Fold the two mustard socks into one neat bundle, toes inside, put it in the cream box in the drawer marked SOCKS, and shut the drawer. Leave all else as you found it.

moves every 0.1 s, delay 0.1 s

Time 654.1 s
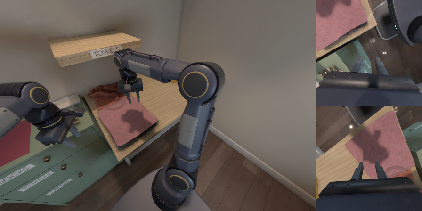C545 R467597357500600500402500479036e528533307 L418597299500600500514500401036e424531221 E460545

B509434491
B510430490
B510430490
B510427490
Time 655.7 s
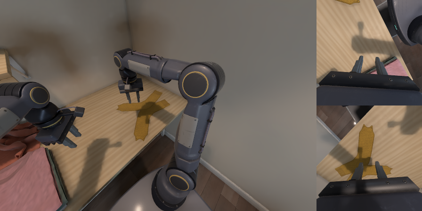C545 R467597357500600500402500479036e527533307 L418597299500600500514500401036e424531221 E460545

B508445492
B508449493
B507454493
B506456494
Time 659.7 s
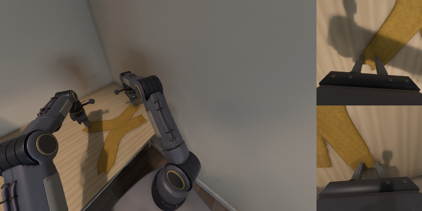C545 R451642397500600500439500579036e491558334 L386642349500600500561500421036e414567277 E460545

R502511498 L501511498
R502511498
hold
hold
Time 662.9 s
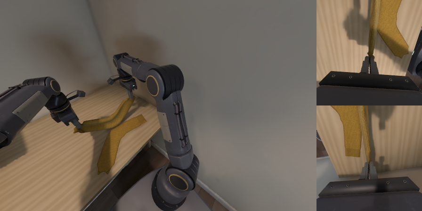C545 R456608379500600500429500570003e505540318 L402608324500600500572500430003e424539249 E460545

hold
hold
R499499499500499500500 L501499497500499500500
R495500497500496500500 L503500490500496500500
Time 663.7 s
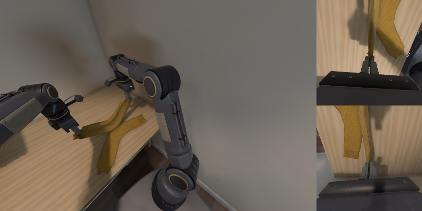C545 R451610377500600500419500559003e503541318 L405610314500600500581500441003e426535242 E460545

R495517488500489500500 L520517467499489500500
R509523487500494500500 L522523476499494500500
R520527486 L524527482
R525527486 L526527485
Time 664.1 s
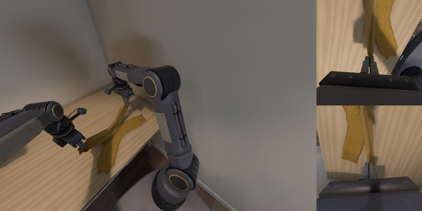C545 R450618372500600500412500548003e503541318 L414618302500600500588500452003e428532230 E460545

R526525486 L526525486
R525523486 L524523487e501499498
R523521487 L522521488
R520519488 L519519488
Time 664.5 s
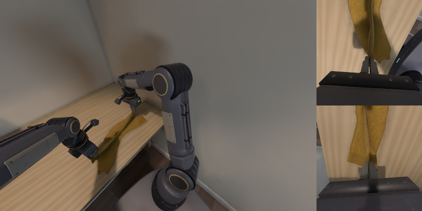C545 R461629366500600500412500548003e510538315 L424629296500600500588500452003e429531229 E460545

R518518489 L518518489
R515516491 L515516491
R512513493 L512513493
R506507496 L507507496
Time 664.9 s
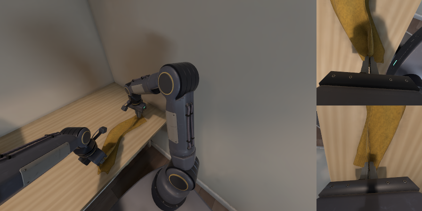C545 R468637362500600500412500548003e514536314 L431637292500600500588500452003e431531230 E460545

L502502498
hold
hold
R503499498500500500540 L500500499500500500540
R505499497500500500540 L501500499500500500540
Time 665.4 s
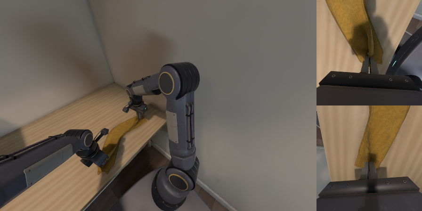C545 R469638362500600500412500548003e514536314 L432638292500600500588500452003e431531230 E460545

R507499496500500500540 L504500497500500500540
R509500494500500500540 L508500495500500500540
R513502492501500500540 L513501493501500500528
R517504490501500500527 L517503490
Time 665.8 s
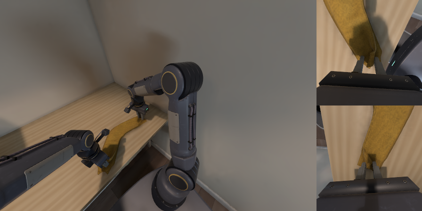C545 R472638360500600500412500548026e516536313 L434638291500600500588500452038e432531230 E460545

R520504488 L520505488
R522504487 L522504487
R522502487 L522502487
R519497490500498500500 L519498489500501500500
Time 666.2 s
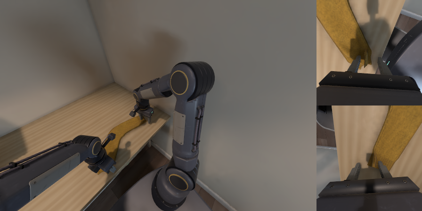C545 R480640356500600500412500548053e523534310 L442640286500600500588500452051e434530228 E460545

R508487496499490501500 L509489494500508501500
R495480503499480502500 L496481500502517501500
R484484511500467504500 L485484504503531501500
R478491515500455505500 L478491506504543503500
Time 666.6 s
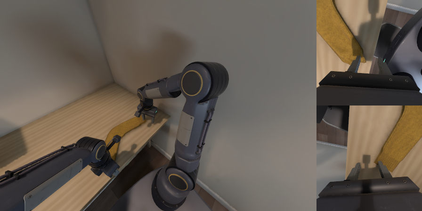C545 R483636354498600499406499535053e528533308 L446636284499600502581502441051e433529223 E460545

R477497516500450506500 L477496507505548503500
R478498515500450506500 L478497507505547503500
R483498511500459505500 L483498505504538503500
R487498508500471504500 L489498503503527502500
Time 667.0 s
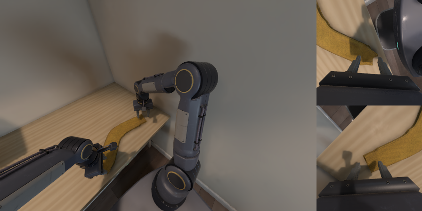C545 R475634360492600496404491474053e525536314 L437634287499600508535508407051e428530218 E460545

R494498504500485502500 L494499501502514501500
R498499501
hold
R500499499501500500500 L501500499500500500500
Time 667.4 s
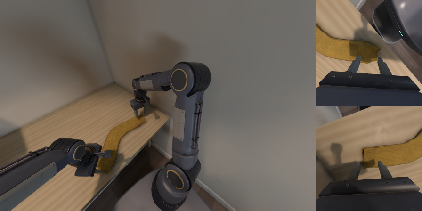C545 R470633364490599492420487442053e523537317 L433633288500599513502513401051e426530217 E460545

hold
R501499499500500500500
hold
R500501499 L500501499
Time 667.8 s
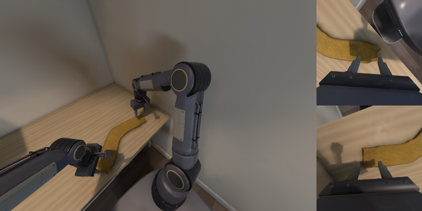C545 R470633364490599493420488442053e523537317 L433633288500599512502512401051e426530217 E460545

R500509498 L501509499500501500500
R500517496 L501517500
R500521496 L501521500500501500500
R499519497 L501519500
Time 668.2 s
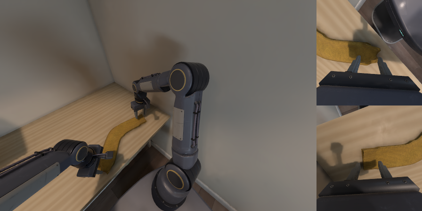C545 R470637363490599493420488442053e522538318 L433637289500599512501512401051e426531220 E460545

R499511497 L501511499
R500503498
L500503499
hold
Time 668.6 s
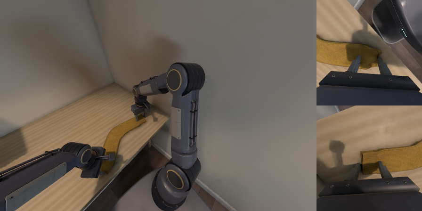C545 R470642362490599493420488442053e520539320 L433642289500599512500512401051e426531224 E460545

hold
R499502498499500500460 L500503501501500500490
R497502497500500500460 L500503503501500500490
R495502495500500501460 L500503505501500500490
R493502494499500501500 L500504506
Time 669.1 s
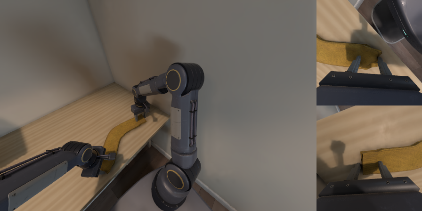C545 R470642363491599494419489442054e519539320 L433642290500599511500511401046e426531225 E460545

R492502493499500501460 L500503506501500499490
R493502494499500501490 L500504507501500499490
R494502495499500501491 L500504508501500500490
R495502495500500501493 L501504507
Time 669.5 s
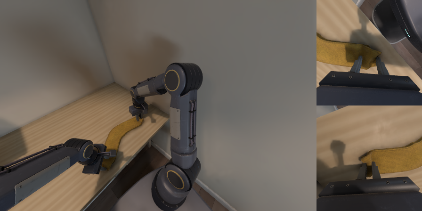C545 R467643360490599493419488442014e518539320 L433642292500599511500511401034e426531228 E460545

R496502495500500500493 L501504505501500500490
R497502496500500500493 L500504504502500499490
L500504503502500499490
L500504501501500500490
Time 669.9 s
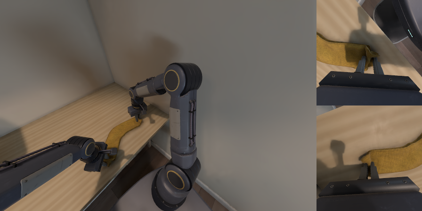C545 R465643359489599493419487442007e518539320 L433642294500599512500512401022e427532230 E460545

L500504500501500500490
L500504500501500499490
L500503499501500499493
L500503499500500500493
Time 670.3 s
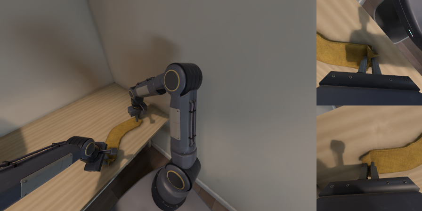C545 R465643359489599493419487442007e518539320 L433642295500599512500512401013e427532230 E460545

L500503499500500500493
L500503499500500500495
hold
hold
R500502499498500501500 L501493504497502500500
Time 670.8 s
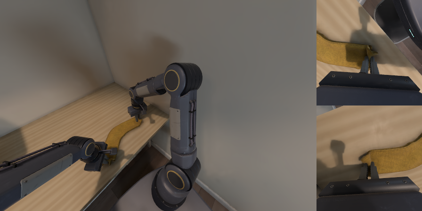C545 R465643359489599493419487442007e518539320 L433642295499599513500513401005e427532230 E460545

R500502499497500503500 L500482511494504500500
R500501498496500505500 L500472519492506500500
R500501498496500506500 L500467524492508500500
R500500499496500506500 L501469531494509500500
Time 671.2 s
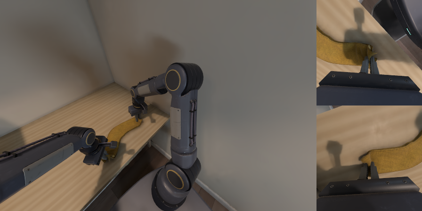C545 R465642359485598489420482443007e519539321 L433636299500600505495505400005e427532232 E460545

R500500499497500505500 L502476537495510501500
L505486541497512501500
L509495542498514501500
L511506538499515500500
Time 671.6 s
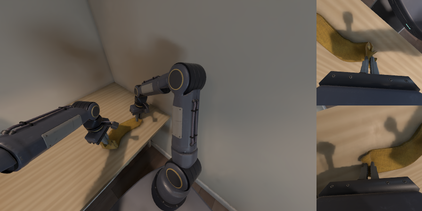C545 R465642359479597485421474444007e522540322 L434626312499600497482497402005e428536245 E460545

L513515533499514500500
L511521524500510500500
L508524515500505500500
L504523509
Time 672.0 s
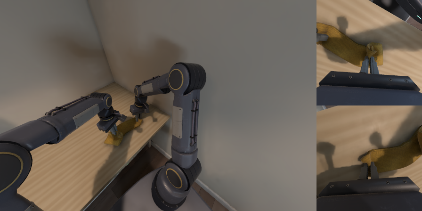C545 R465642359479597485421474444007e522540321 L439631329498600495462495408005e430543259 E460545

L503521506
L501512503
hold
L500500499501501500500
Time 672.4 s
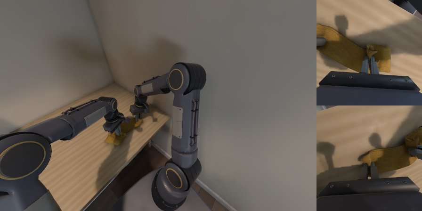C545 R465642359479597485421474444007e522540322 L441639332498600495460495408005e431547265 E460545

hold
L500499499
L500499498500500500535
L499499496
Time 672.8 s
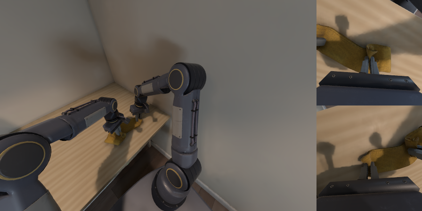C545 R465642359479597485421474444007e522540322 L441640332498600496460495409005e431547265 E460545

L498500494
L496500492
L496497491
L497488493
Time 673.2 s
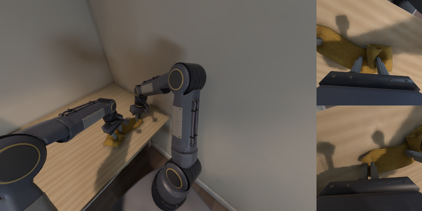C545 R465642359479597485421474444007e522540322 L440639330498600495460495409040e431546263 E460545

L496479494500501500500
L488470488501506500500
L477467479502511501500
R500500499500500500500 L465473469502516501500
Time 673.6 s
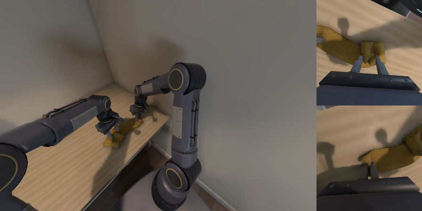C545 R465642359479597485421474444007e522540321 L437632327498600496457496410040e429542257 E460545

L460482463502519500500
L457487462503521500500
L458487462503521501500
L460488463503520501500
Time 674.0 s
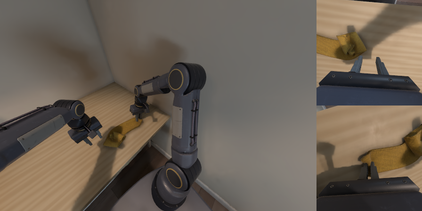C545 R465642359479597485421474444007e522540322 L418622311497600502431499428040e421536239 E460545

L463488466502518500500
L471491474502514500500
L481494482501510501500
L490496490
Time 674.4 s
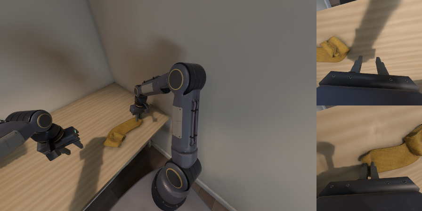C545 R465642359479597485421474444007e522540322 L404618298498600507416502446040e417534222 E460545

L497498496
L500500499500500500500
hold
hold
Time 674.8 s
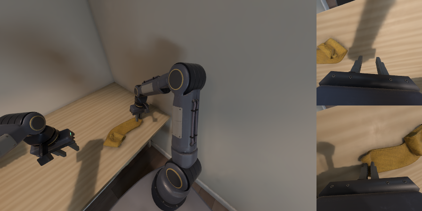C545 R465642359479597485421474444007e522540322 L402617296497600507414501449040e417533219 E460545

hold
L500499500
hold
R500499499 L500499499500501500540
R497493497503498496500 L495498494501505500540
R493484493507496492500 L488496488502511500540
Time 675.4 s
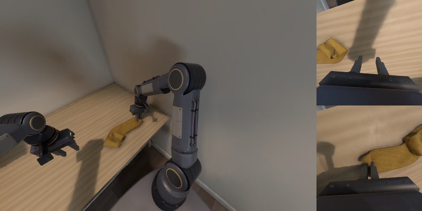C545 R465642359479597485421474444007e522540322 L402617297497600506414501449040e417533219 E460545

R488475489510494488500 L481493482503517501540
R484470487512493485500 L476491477504522501540
R480469485513492485500 L473491474504525501540
R477472483512492487500 L473492474503525500540
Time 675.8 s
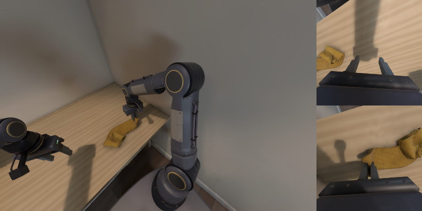C545 R461635356493600495423491437007e518537315 L396615291498599510406502466058e417533211 E460545

R473477479511490489500 L473491474503526501530
R471483475510489490500 L473491475504526501500
R473491471510487492500 L473491475504525501500
R476499469509485493500 L475491476504524501500
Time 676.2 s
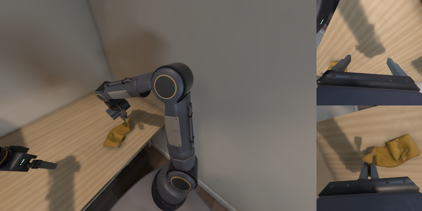C545 R451624348511599513433517428007e508535310 L385612280503599516400502503109e419533204 E460545

R482507469509485494500 L481493481503520501500
R485513469508485495500 L486495486502515501500
R490517476506489496500 L493497493
R493521482505493497500 L498498497500502500500
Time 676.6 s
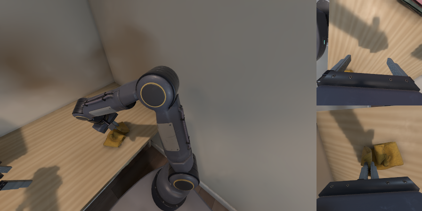C545 R440626334516594531455535418007e500535304 L374608271508598520407500537109e420533202 E460545

R496522488504497498500
R498519492503499499500
R499511496
R501504499
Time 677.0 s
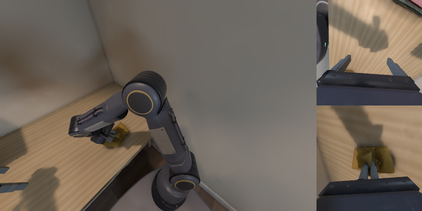C545 R438634328518591538461541418007e492537301 L373608270508598519408500538109e419533202 E460545

R501500500500500500500
hold
hold
hold
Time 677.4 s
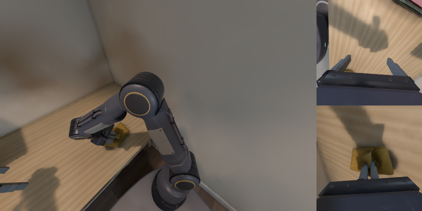C545 R437635327518591538462542418007e491538300 L373608270508598519408500538109e419533202 E460545

R502500501 L502500501
hold
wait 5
R503498503500500500538
R504497505
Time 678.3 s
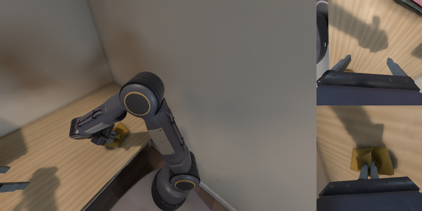C545 R438636328518591538462542418007e492538301 L374608271508598519408500538109e419533202 E460545

R505496507
R504494507
R502487503
R502479498
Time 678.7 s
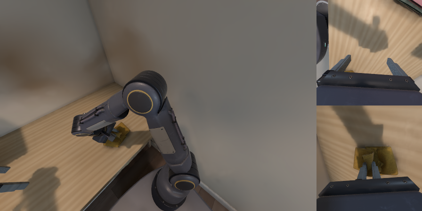C545 R439634330518591538462542418021e493537301 L373608271508598519408500538109e419533202 E460545

R510471495499502503500
R521466496497505507500
R535470502496508510500
R545477508495510512500 L503499502
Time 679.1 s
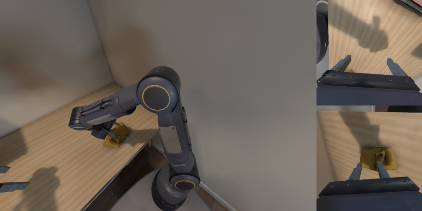C545 R442625329516592537459540418045e505533301 L374608271508598519408500538109e419533202 E460545

R549480511495510513500 L511501509
R549481511495510512500 L520504518
R548481511495510512500 L530507527
R547481511495510512500 L538509535
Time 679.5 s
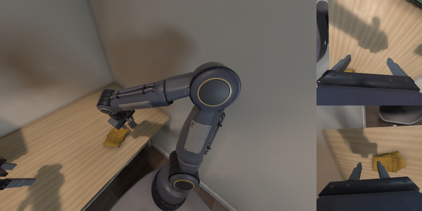C545 R463613333501596528439523424045e534531300 L378609275508598519408500538109e419533202 E460545

R547480512495510512500 L544510540
R543482510495509511500 L544510540
R532487507497506508500 L544510540
R522491505498504505500 L545510541
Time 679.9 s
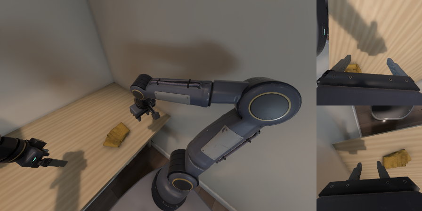C545 R480606338489597522428507431045e560537293 L392613289508598519408500538109e416534209 E460545

R512495503499503502500 L544511541
L543511541
R500499499500500500500 L545510542
L544510540
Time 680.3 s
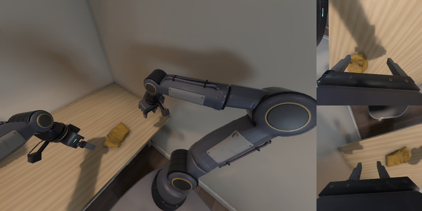C545 R488603340483597520423500436045e566540289 L414619309508598519408500538109e414535224 E460545

L543510539
L540509537
L532507529
L522505519
